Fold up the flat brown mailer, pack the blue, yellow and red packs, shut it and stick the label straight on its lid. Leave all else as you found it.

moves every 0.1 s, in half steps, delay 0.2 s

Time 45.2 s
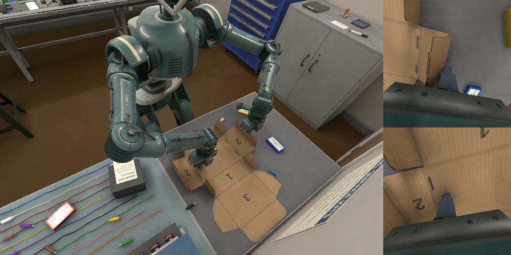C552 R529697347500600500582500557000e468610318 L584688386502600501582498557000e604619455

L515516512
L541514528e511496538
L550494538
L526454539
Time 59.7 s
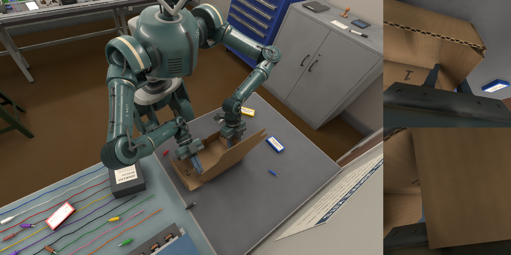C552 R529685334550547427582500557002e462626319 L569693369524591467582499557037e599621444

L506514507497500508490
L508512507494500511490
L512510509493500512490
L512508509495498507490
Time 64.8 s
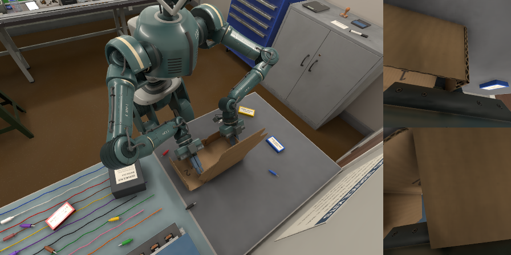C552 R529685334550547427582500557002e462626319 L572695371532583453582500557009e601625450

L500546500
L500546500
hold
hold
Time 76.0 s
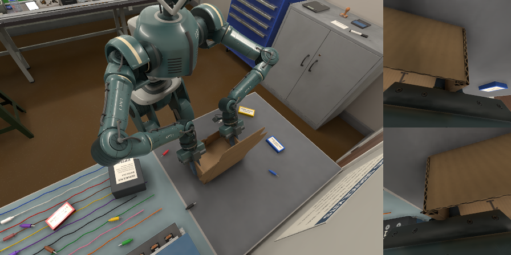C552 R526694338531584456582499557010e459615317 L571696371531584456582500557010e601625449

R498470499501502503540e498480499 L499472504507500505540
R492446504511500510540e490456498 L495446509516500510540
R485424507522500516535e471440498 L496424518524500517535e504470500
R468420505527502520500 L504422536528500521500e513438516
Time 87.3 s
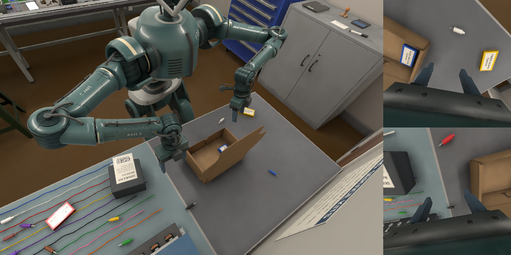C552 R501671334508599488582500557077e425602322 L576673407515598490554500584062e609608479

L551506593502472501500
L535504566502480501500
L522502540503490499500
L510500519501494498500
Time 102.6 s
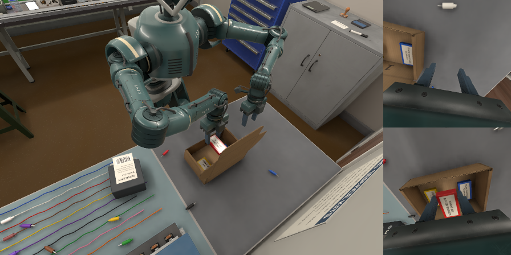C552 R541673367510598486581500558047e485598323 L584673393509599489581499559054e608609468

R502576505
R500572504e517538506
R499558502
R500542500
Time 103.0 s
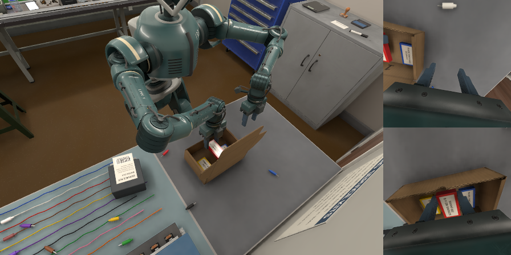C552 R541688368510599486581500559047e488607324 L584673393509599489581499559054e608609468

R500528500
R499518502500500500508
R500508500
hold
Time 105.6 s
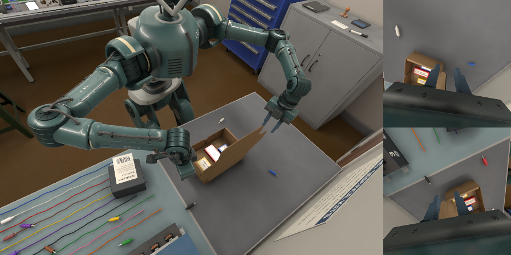C552 R514656318513598512453496588034e433598320 L598659374485598491568504426034e605605453

R513500488498490499500
L501500498500502500500
hold
R500500500500500500500
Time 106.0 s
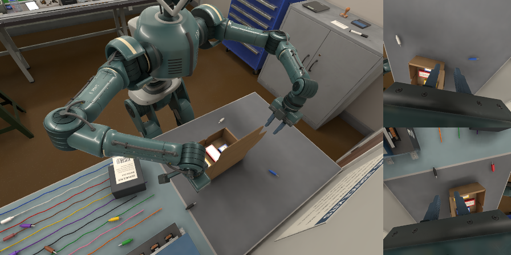C552 R518656313512598513441496581034e438597319 L599658372484598493559504419034e604605451

hold
R503500503500500500488 L497500497500500500488
R525500520500504500500 L472500477
R549500535500506500500 L450500456
R548500533 L452500457
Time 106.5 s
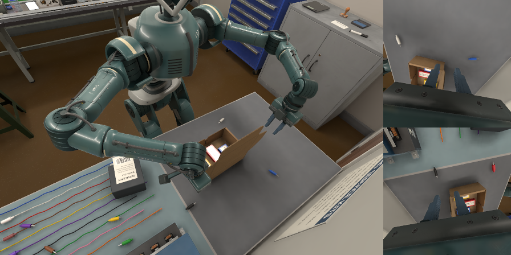C552 R519656314512598513442496581030e440597318 L598658372484598493559504419028e603605449

R532500523500504500478 L468500471500500500478
R515500512500502500500 L483500487
L495500496500498500500
R501500498500498500500
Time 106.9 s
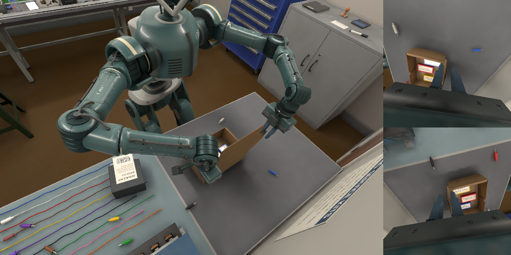C552 R528656320512598513444496583009e447596317 L589658364484598493559504419009e600605442

L498500499500496500500
R499500502500508500500 L497500503500486500500
R499500508500524500500e496494500 L495500509501472498500e505492517
R501498513499542502500e495488502 L491500514501452498500e512488526
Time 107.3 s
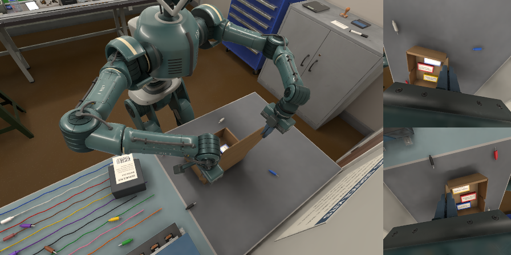C552 R528656320512598513444496583002e447596317 L589658364484598493561505421002e600605443

R504498518499556502500e497488503 L487500517501438498500e515486529
R506500519497552501500 L486500514499442497500e509492521
R508500518498542499500 L490500511499450497500e508494520
R509500516498538499500 L488500508499454497500
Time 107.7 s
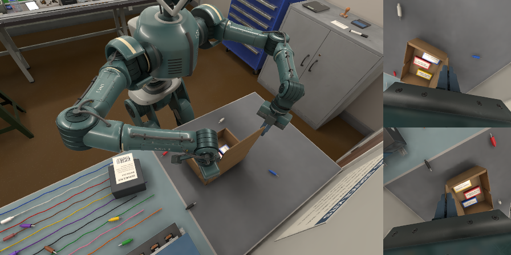C552 R528656323514599508474496596002e446594318 L586657367489599489585504448002e603603448

R509502516498536499500 L488500508499456497500
R512500515498536499500 L489500507499456497500
R514500514498536499500 L490500505499456497500
R514500514498534499500 L488502504499458497500
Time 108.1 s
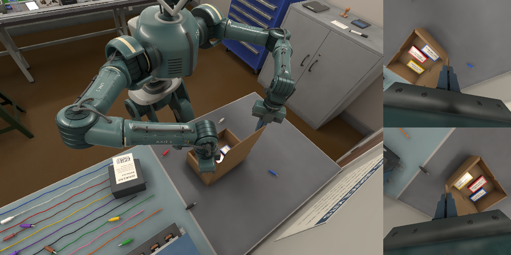C552 R529656326516599501502498600002e447593318 L584657369495599485598502480002e604602451

R514500514498534499500 L488502504499458497500
R516500514498534499500 L489502502498456499500e496488492
R516502514498534499500 L489502500498456499500
R516502514499534497500 L488502498497456497500
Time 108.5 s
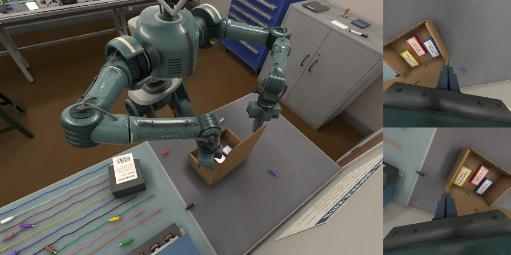C552 R532656328516599496525500597002e450592318 L582657370501599484600500508002e604601451

R518502515497536497500e526488503 L488502498497454497500
R524502517497546497500e538484506 L487502495496444499500
R529502519498554495500e547486507 L484502492494434498500
R526504516496546492500e538490506 L486504493493442495500
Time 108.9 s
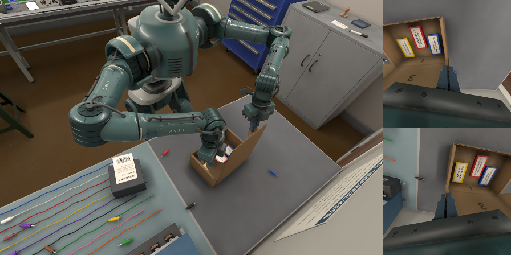C552 R536656331516598489553501585002e457589318 L579658370509598483589499545002e602599448

R516506514492532488500 L486508497488458491500
R500514517484516481500 L485514507480476484500
R488520521474504473500 L483522517473492475500
R478530524465500468500 L478532524466498464500
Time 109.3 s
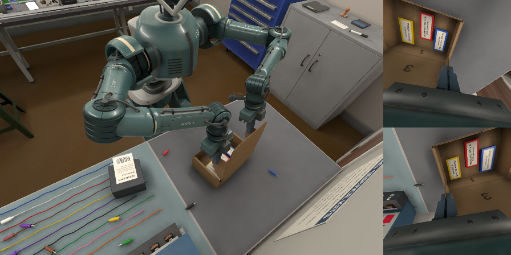C552 R540657333517597481575499566002e461588319 L576659369519597483567500574002e601598445

R476538525461498462500 L478538526461500460500e495514490
R476544523459496461500 L481544523462502458500e490524475
R480544520457494465500 L484544520465504457500
R484542515464492472500e527580495 L488540515471506462500
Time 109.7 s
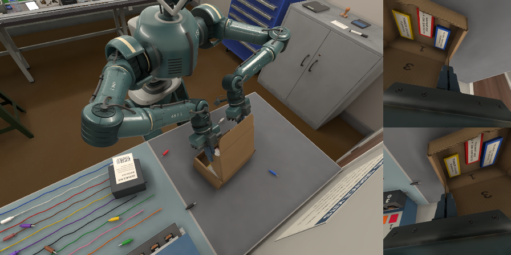C552 R535664339542578455576497565002e460595317 L571666375544579457566504575002e601601444

R485536512470490478500 L491534512478508466500
R491526507480492486500e496568500 L495524507486506476500
R495516507488496493500e489554500 L497514501492502486500
R497508503496498499500e495522502
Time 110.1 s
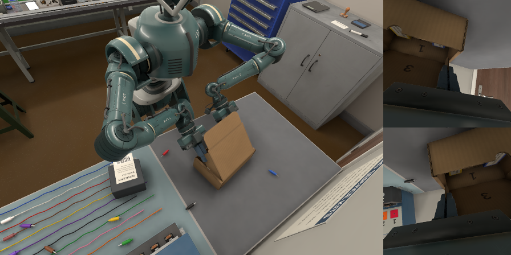C552 R532672341559553440572499570002e464612317 L568674378559554440570501571002e597610437

R499504504e496502499
L501500496500500500500
hold
hold
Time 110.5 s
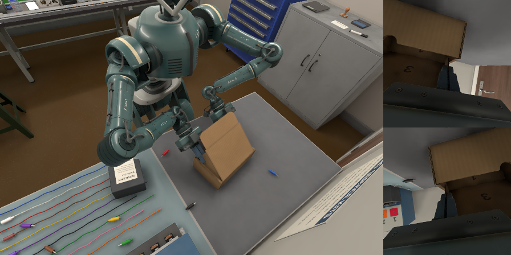C552 R532673341561550438572500570002e463615317 L568675379561550439571501571002e596611436

hold
Le507526515
Le515558535
Le513574545
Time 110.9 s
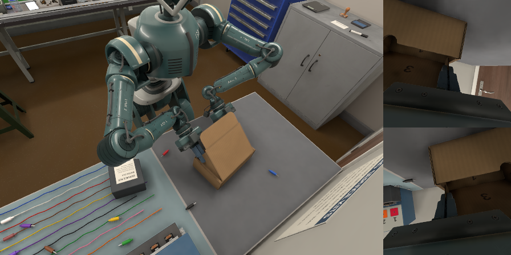C552 R532673341561549438572500570002e463615317 L568675378561550438571501571002e597614437

Le506578547
Le500576545
Le495574543
Le489574543
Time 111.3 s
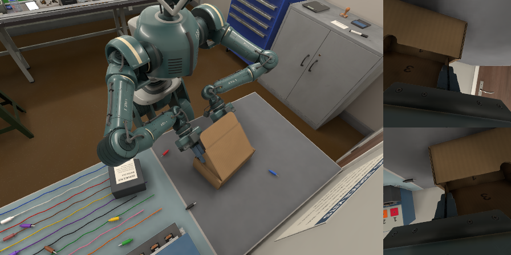C552 R532673341561549438572500570002e463615317 L568675378561550438571501571002e599630447

Le482574542
Le477572540
Le471568538
Le465566538
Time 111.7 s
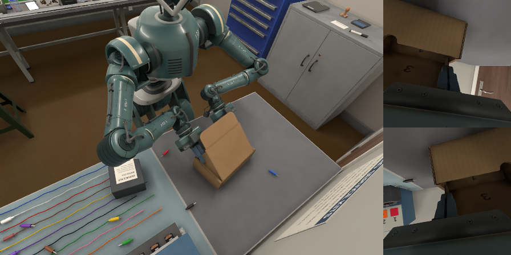C552 R532673341561550438572500570002e463615317 L568675378561550438571501571002e595645456

L503500499503500499500e459566536
Le455564535
L503500497e450560531
Le445558529
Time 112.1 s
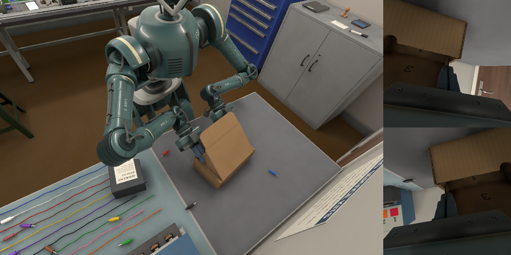C552 R532673341561550438572500570002e463615317 L568675378561550438571501571002e587659465

Le439556527
L504500500502500501511e438550524
Le459530513
L502500501
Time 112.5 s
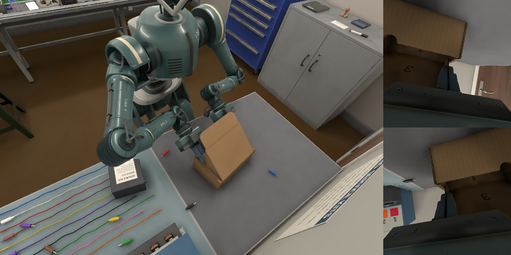C552 R532673341560550438572500570002e463615317 L568675378561550438571501570004e575671471

hold
L499498502501500498500
L493492508496500494500
L486486516488498487500
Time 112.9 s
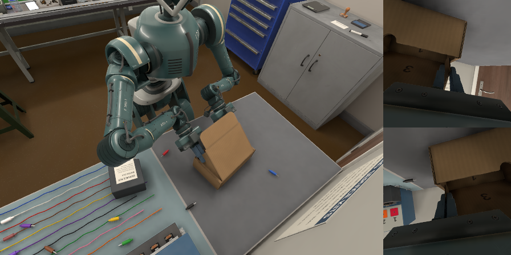C552 R532673341561550438572500570002e463615317 L568675378561550438571500570013e573672471

L472482530480498480500
L464480540476500474500
L471486538477500476500
L495494532484498486500
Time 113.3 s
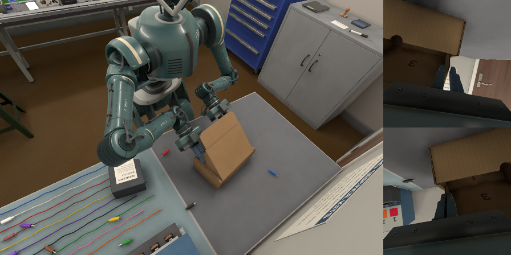C552 R532673342561550438571500570002e463615317 L562671384567533433571500571013e571674477

L536504535503490516500
L571510539519482546500
L571508528518480562500
L553504511509482567500
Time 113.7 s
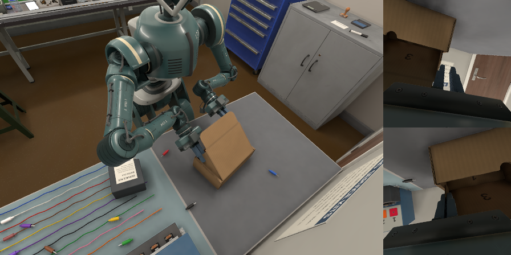C552 R532673342561550438571500570002e463615317 L569672392568540438565507576013e572673484

L532496501498484574500
L516486497490486579523e507496481
L501476496482488583500e502498488
L491468495475490585500
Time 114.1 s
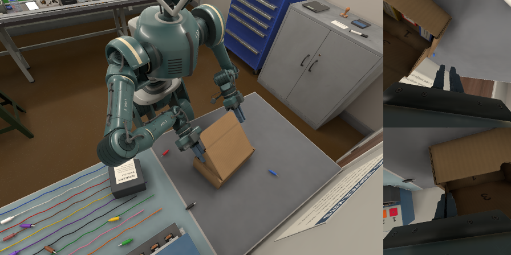C552 R532673342561550438571500570002e463615317 L577671393543572446543536583018e573673482

L483470494469494589500
L481472493466496592500
L480474491463500589500
L479474488461508582500
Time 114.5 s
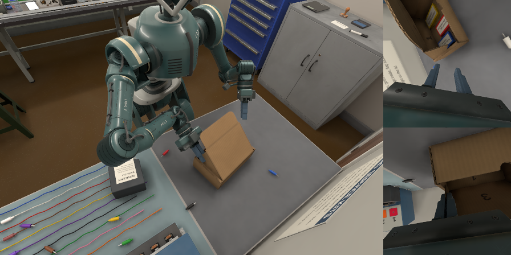C552 R532673342561550438571500570002e463615317 L575664392496573432502568573036e567676482

L479476488462516573500
L480476486463522565500
L481476487462530556500
L483476487464534546500e481506459
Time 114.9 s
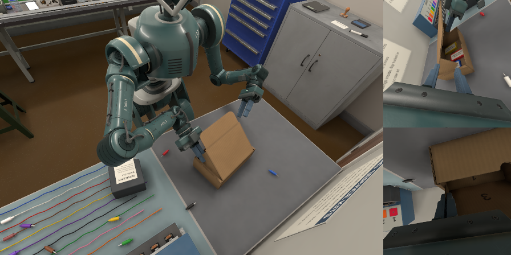C552 R532673342561550438571500570002e463615317 L570659389455538419466576555036e556681481

L486478491470532534500
L489484494479526522500
L495490496486516514500
L497496497491510507500
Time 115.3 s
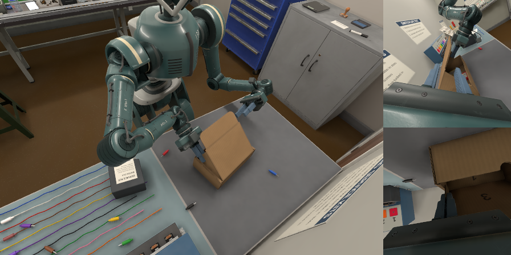C552 R532673342561550438571500570002e463615317 L568654387432505427456576547036e554681473

hold
L498500499
hold
L500500500
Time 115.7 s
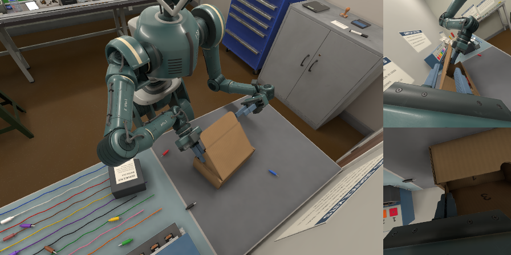C552 R532673342561550438571500570002e463615317 L567654387428500430455577546036e554681471

L495500496500500500482
L473502475
L449502453
L452502457
L470502472499500497500
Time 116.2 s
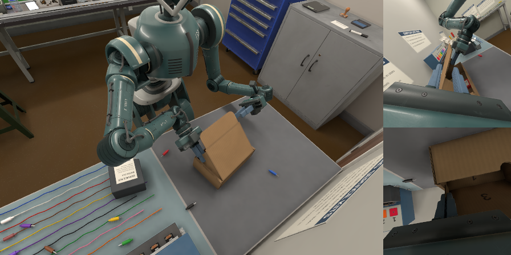C552 R532673342561550438571500570002e463615317 L561654382428500430455577546018e551682469

L485500488
hold
L500500500
L502502501500500500482
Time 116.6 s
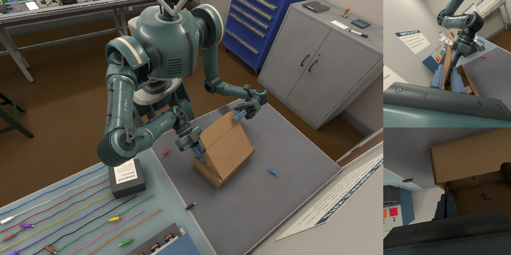C552 R532673342561550438571500570002e463615317 L557654378428500430456577546018e549682467

hold
L500500500
hold
hold
hold
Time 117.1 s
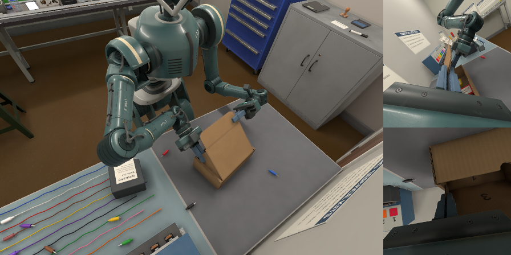C552 R532673342561550438571500570002e463615317 L557654378428500430456577546003e549682467

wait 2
R500502500502500501511
R497500501500500500500e489512500
R490494509495500496500e485528501
R483486517489500490500e487544506
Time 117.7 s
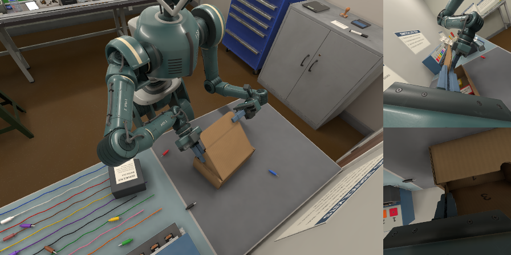C552 R531674342561550438571500570012e463616317 L557654378428500430456577546002e549682467

R473480528480500480500e491564512
R462480535474500473500e491578518
R460484528477500476500e482568519
R471490504482498485500e464536510
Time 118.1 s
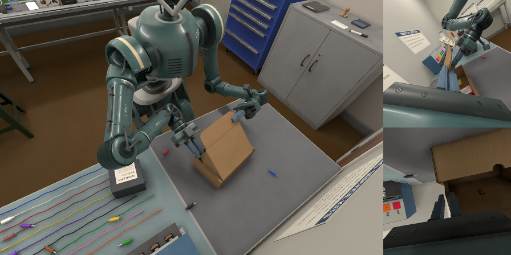C552 R527670347565536434571501570013e461624319 L557654378428500430456577546002e549682467

R499494451488486508500e426454486
R523496402494474534500e388382476
R529496387500470547500e371376493
R521496410502466552500e381416516
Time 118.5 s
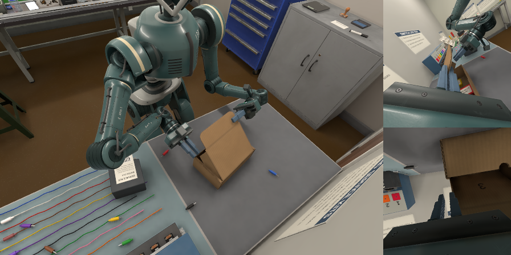C552 R525668338571530437563511577013e445621318 L557654378428500430456577546002e549682467

R517492432503464555500e413448521
R522490451504464553500
R532490460503464550500
R535492464502466552487
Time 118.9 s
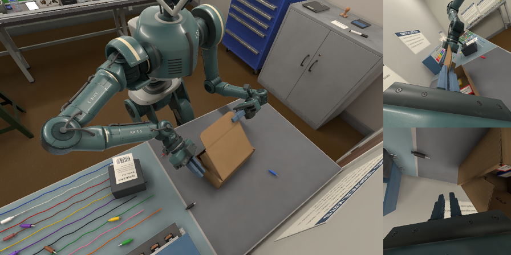C552 R529667322568559455534529590013e427606321 L557654378428500430456577546002e549682467

R535492464504466553500
R536492466504466553500e578450490
R553498479501462554500e602468491
R573508497503456556500e642474497
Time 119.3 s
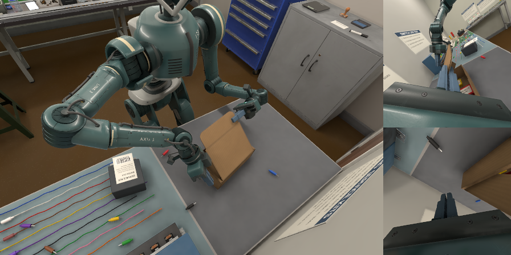C552 R536665314553579470503534594000e436596319 L557654378428500430456577546002e549682467

R594516522503456550500e659482509
R604522542503460539500e657500524
R602530553501462532500e653520537
R601534554500464528500e641530550
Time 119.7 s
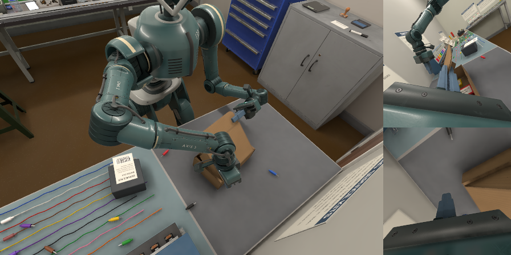C552 R556667317524596485458524588000e472590320 L557654378428500430456577546002e549682467

R591548565502468522500e626542557
R576564577503474516500e604548560
R559582582501482509500
R546588583500486504500
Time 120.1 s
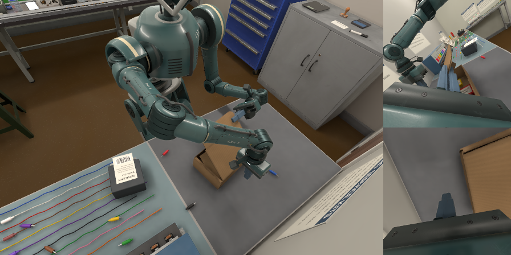C552 R576677331509599491435512575000e500599332 L557654378428500430456577546002e549682467

R519564565501492503500
R492526540
R483506517 L500504500495500496500
R488502508 L497506501489500490500
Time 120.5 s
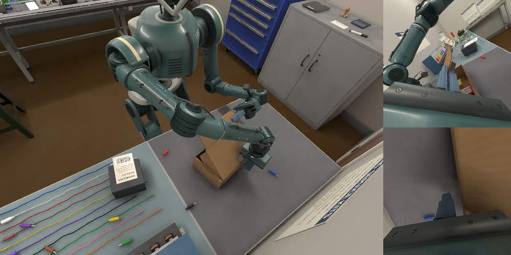C552 R581690344506600493430510571000e509608339 L557654378428500430456577546002e549682467

L497510503480500480500
L497512503469500469500
L497516503460500459500e487504500
L497518503453500453500e487504500
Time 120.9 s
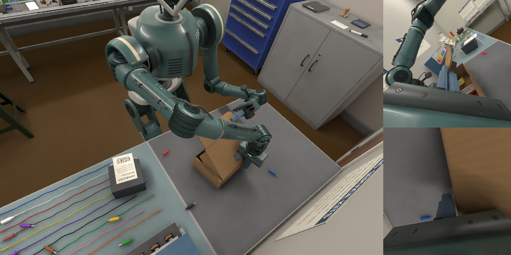C552 R580690346507600493431509571000e508607338 L556656379428500430468589533002e548682468

L499518502447500446500e491502501
L501518498444500443500
L503516497444500443500
L504516495444500443500
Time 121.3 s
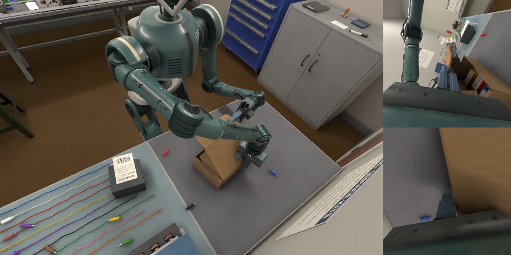C552 R579691346507600493430509571000e508607338 L555659380428500430498600502002e546683469

L507514494446500444500
L507512492449500447500
L507508492460500458500
L504504495474500473500
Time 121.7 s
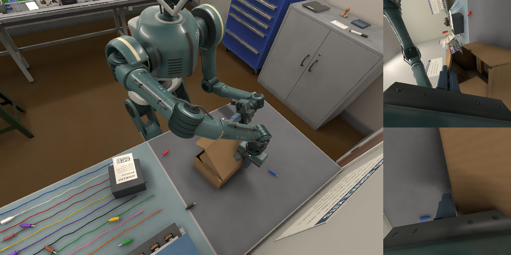C552 R579691346507600493430509571000e508607338 L556663379428500430539583460002e546683469

L501496498505498504500
L497490503536498535518e494500498
L494486504553500552500
L496484505558500557500
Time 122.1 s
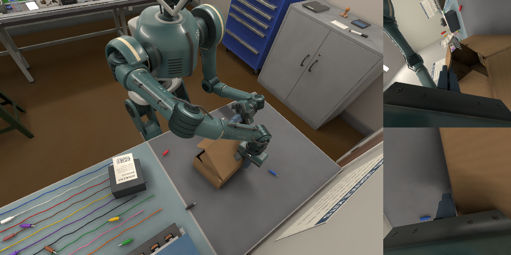C552 R579690346507600493430509571000e508607338 L556662379428500430538585462004e545683468

L507488511545500544500
L518490521526500527500
L528486534512500502500
L531480543505502481480
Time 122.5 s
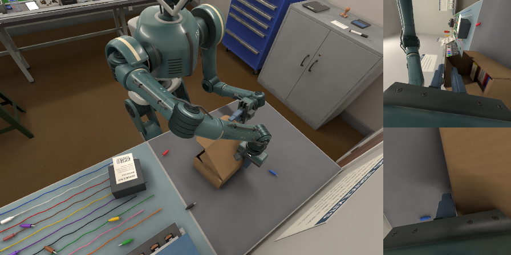C552 R579690346507600493430509571000e508607338 L558659382428501430508599493020e547683470

L516464538500504460500
L495452526497506444500e552484502
L474464497500504455500
L460488468
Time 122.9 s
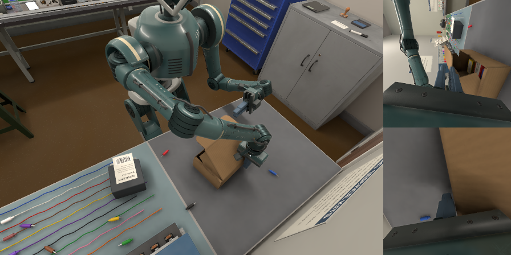C552 R579690346507600493430509571000e508607338 L561652389430521432534594494001e557680473

L452504457499500497500
L449510458
L459512468
L472510479
